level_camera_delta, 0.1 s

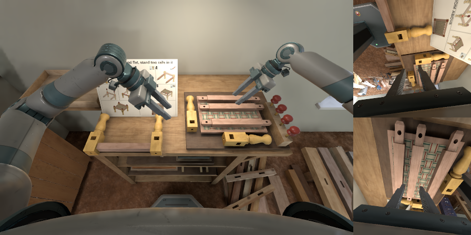R 302 517 489, -43 90 0, 0 0 -100, 50. L -37 439 343, 54 84 -1, 1 0 100, 43. Base. Head 0 54. Camera 651, 0 81 58, 100 0 0

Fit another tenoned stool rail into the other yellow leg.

R523516500500500500500 L500500500 B500500500
